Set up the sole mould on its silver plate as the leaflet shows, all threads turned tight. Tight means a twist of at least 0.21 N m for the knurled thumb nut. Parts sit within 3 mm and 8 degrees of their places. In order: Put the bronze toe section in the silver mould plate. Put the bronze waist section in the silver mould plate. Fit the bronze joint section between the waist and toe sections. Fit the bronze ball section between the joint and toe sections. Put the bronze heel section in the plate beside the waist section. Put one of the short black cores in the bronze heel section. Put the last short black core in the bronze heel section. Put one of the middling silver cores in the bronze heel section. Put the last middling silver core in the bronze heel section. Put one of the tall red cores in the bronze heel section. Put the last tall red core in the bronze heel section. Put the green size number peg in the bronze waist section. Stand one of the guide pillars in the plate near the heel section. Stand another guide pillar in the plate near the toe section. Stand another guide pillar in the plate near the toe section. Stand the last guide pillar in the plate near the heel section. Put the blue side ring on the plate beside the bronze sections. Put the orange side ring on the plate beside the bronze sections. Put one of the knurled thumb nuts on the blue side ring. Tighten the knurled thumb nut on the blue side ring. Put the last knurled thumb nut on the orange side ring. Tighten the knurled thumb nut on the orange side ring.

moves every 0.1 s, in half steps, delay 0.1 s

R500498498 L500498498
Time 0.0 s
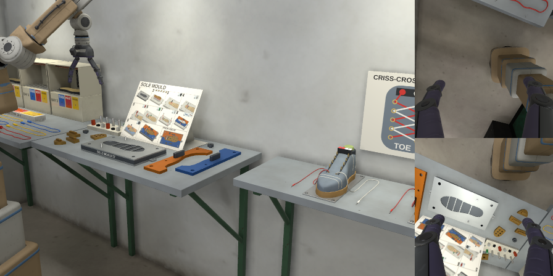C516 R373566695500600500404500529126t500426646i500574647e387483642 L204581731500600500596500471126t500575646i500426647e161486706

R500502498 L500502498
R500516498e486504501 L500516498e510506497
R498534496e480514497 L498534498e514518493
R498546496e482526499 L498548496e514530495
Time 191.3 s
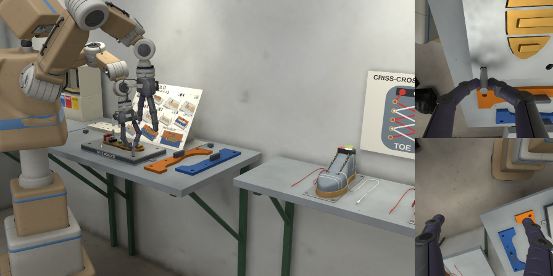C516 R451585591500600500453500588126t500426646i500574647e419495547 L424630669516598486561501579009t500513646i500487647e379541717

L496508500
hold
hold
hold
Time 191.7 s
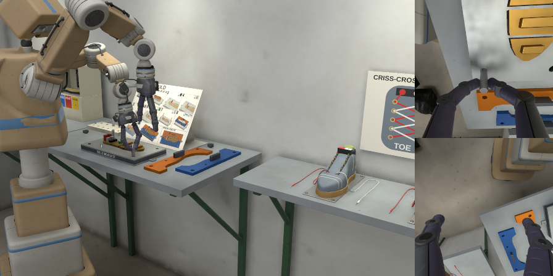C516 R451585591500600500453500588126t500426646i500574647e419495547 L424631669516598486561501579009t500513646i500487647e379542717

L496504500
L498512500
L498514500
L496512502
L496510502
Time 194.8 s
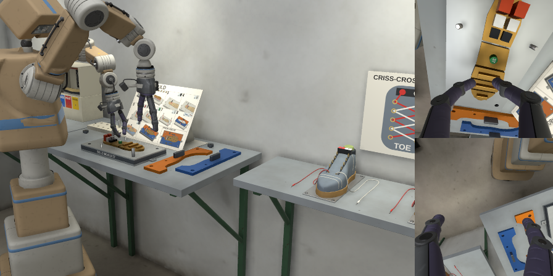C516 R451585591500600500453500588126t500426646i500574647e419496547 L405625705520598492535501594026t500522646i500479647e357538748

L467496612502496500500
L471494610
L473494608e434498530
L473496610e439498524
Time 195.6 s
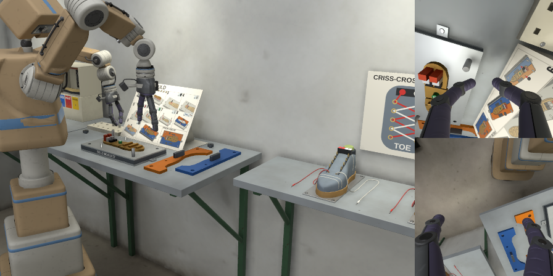C516 R451585591500600500453500588126t500426646i500574647e419496547 L392624752520598492531501595026t500522646i500479647e327539763

L469498606502496500500
L467498608502494500500
L465500609502492500500
L463502607502488500500
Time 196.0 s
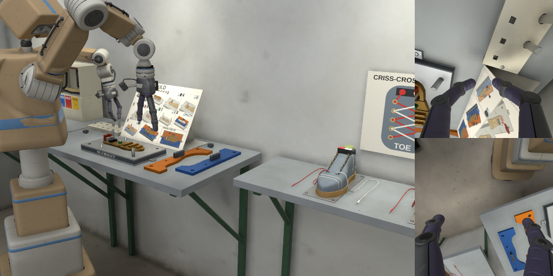C516 R451585591500600500453500588126t500426646i500574647e419496547 L385624778520598493527501596026t500522646i500479647e321541765

L461504601502486502500
L461506599504486502500
L465510582504486500500
L474514558504488500500
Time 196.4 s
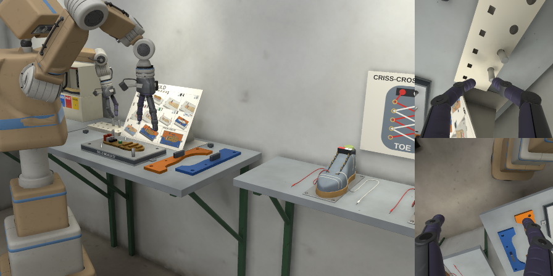C516 R451585591500600500453500588126t500426646i500574647e419496547 L377626797520598495519501598026t500522646i500479647e324543764

L484512529
L495504508
L498500500502498500500
L500496496
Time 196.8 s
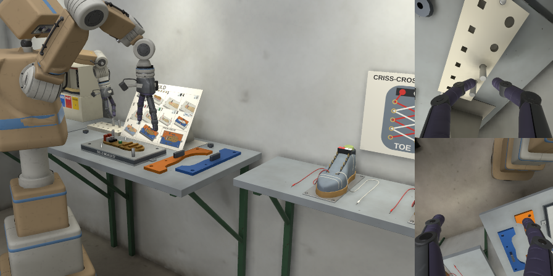C516 R451585591500600500453500588126t500426646i500574647e419496547 L374629806521598497514500599026t500522646i500479647e328545764

L500496496
L500504496500500500500
L500518496
L498526496
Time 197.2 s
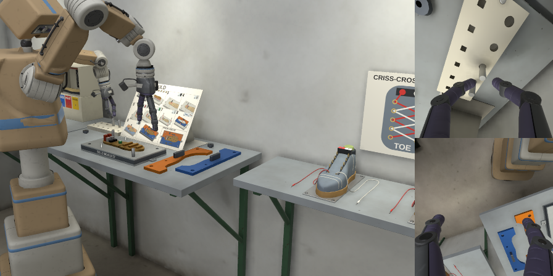C516 R451585591500600500453500588126t500426646i500574647e419496547 L374629806521598497513500599026t500522646i500479647e328546764

L498528496
L498524498
L500516498
L500508496
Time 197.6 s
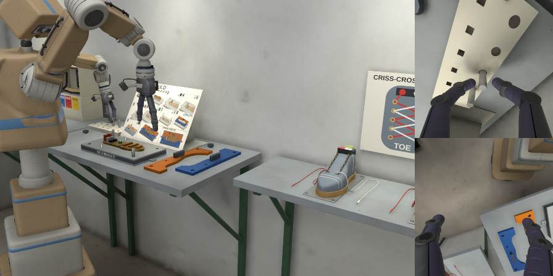C516 R451585591500600500453500588126t500426646i500574647e419496547 L374636806521598497513500599026t500522646i500479647e329550764

hold
hold
hold
hold
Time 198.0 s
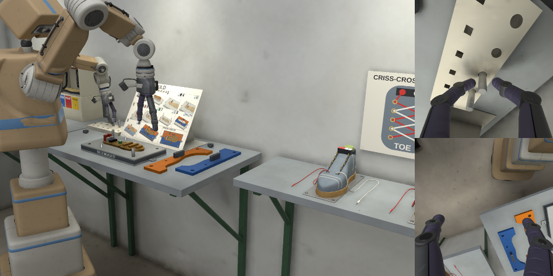C516 R451585591500600500453500588126t500426646i500574647e419496547 L374637806521598497513500599026t500522646i500479647e329550764

hold
L499494492
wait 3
Lt500495500i500506500
hold
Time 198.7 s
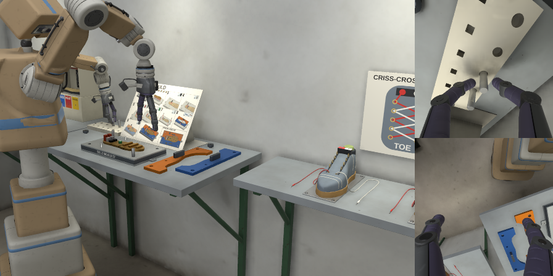C516 R451585591500600500453500588126t500426646i500574647e419496547 L374637805521598497513500599026t500522646i500479647e328550764

Lt500495500i500506500
Lt500495500i500506499
Lt500495500i500506499
Lt500495500i500506500
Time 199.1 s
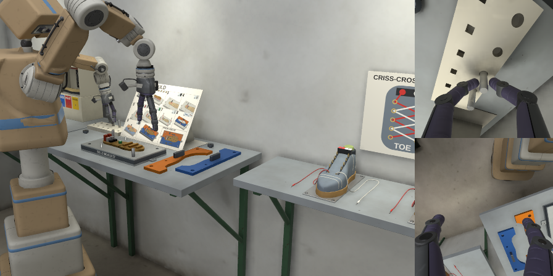C516 R451585591500600500453500588126t500426646i500574647e419496547 L374637805521598497513500599014t500516646i500485647e328550764

Lt500499499i500502499
Lt500496498i500507497
Lt500493496i500512494
hold
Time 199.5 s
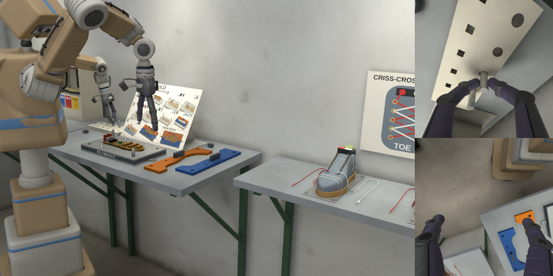C516 R451585591500600500453500588126t500426646i500574647e419496547 L374637805521598497513500599011t500514646i500487647e328550764

L498492496t500492497i500511496
L498476496
L501454492
L509430479
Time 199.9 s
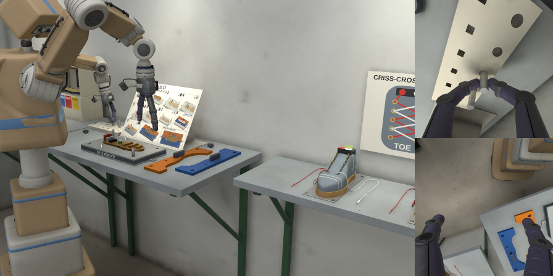C516 R451585591500600500453500588126t500426646i500574647e419496547 L374635805521598497513500599009t500513645i500487646e328549764

L519418461
L534420438
L545434419
L554448410
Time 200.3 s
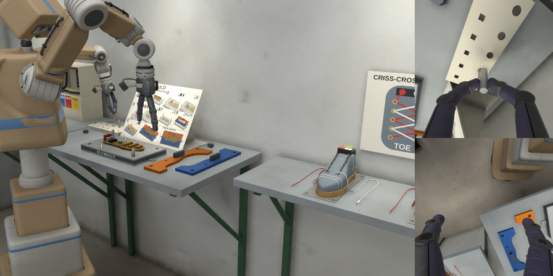C516 R451585591500600500453500588126t500426646i500574647e419496547 L380619796521598498513499599009t500513645i500487646e323539764

L558458406e521474491
L560466402e535468486
L556472402
L558476402
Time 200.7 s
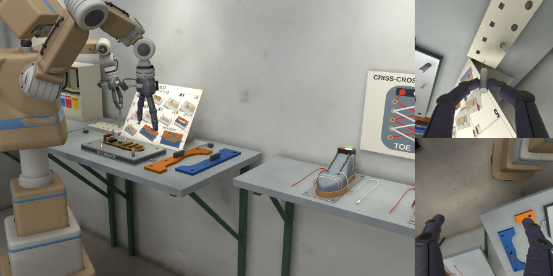C516 R451585591500600500453500588126t500426646i500574647e419495547 L391612780521598498513499599009t500513645i500487646e326535763

L558480404e553478476
L558484404e558478472
L560488402e564484468
L559490400e570492463
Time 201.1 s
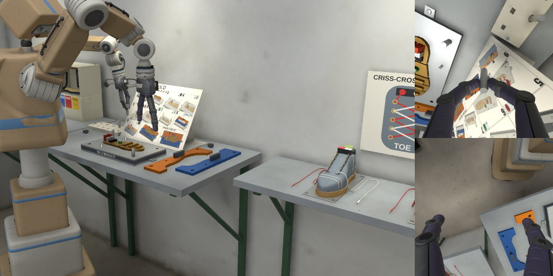C516 R451585591500600500453500588126t500426646i500574647e419495547 L404608760520598498513499599009t500513645i500487647e336530758

L558494402e569496459
L558498402e571498453
L558500404
L560502404
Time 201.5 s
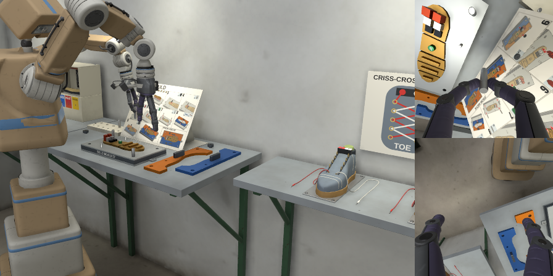C516 R451585591500600500453500588126t500426646i500574647e419496547 L418608737520598498513500599009t500513645i500487647e354529748

L560508404
L560514404
L556518406
L556526406
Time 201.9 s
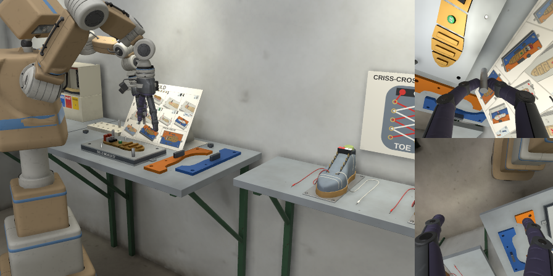C516 R451585591500600500453500588126t500426646i500574647e419496547 L430610720520598497514500599009t500513645i500487647e365530737

L552536412
L549550421
L538558437
L522556464
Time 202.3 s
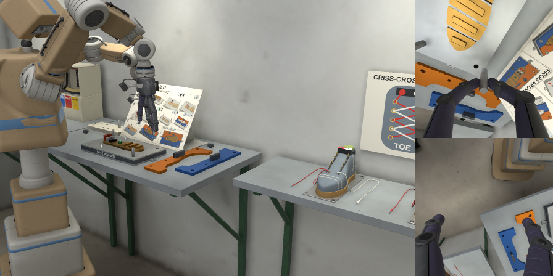C516 R451585591500600500453500588126t500426646i500574647e419496547 L442618701519598497514500599009t500513645i500487647e377537719

L507544487
L498524498
hold
L496496502
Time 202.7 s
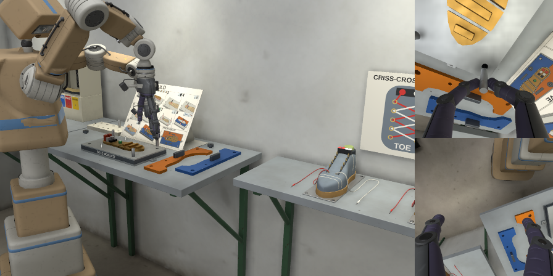C516 R451585591500600500453500588126t500426646i500574647e419496547 L445628696520598497514500599009t500513645i500487647e381544713

hold
hold
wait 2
L494498502
L494498504
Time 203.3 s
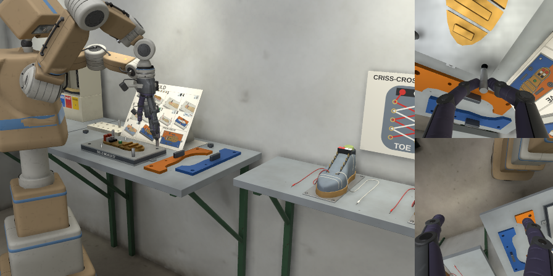C516 R451585591500600500453500588126t500426646i500574647e419496547 L446627696520598497514500599009t500513645i500487647e381544713

L494498504
hold
hold
hold
L494502502496500500500
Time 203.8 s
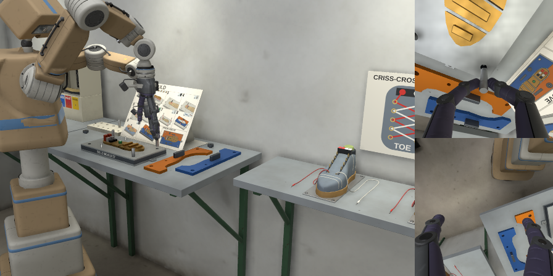C516 R451585591500600500453500588126t500426646i500574647e419496547 L445628697520598497513500599009t500513645i500487647e380544713

L494506502494500500500
L494510502
L494510502498500500500t500494498i500512495
L494508500
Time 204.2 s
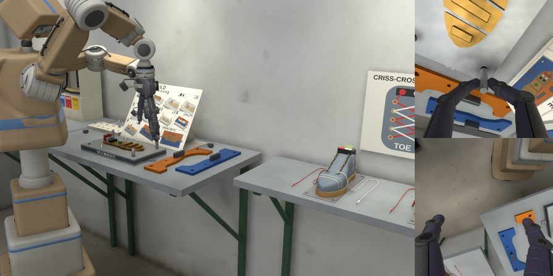C516 R451585591500600500453500588126t500426646i500574647e419496547 L445630697520598494514503599009t500513645i500487647e380545715

L496506500
hold
hold
hold
